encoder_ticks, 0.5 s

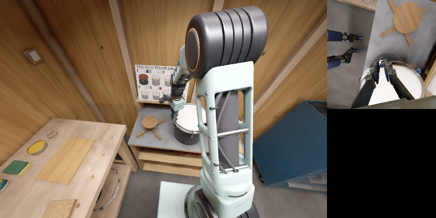R joints -26 26 -13 110 8 45 70, 469 125 247, 0 0 -100, 87 49 0, 14. Torso joints 430. Base. Camera 1 143 808, 70 7 -71, 11 -99 0
1750,2349,1904,3296,2141,2560,2843,14,430,0,0,2048

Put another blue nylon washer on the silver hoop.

1755,2366,1908,3306,2148,2533,2836,9,430,0,0,2048
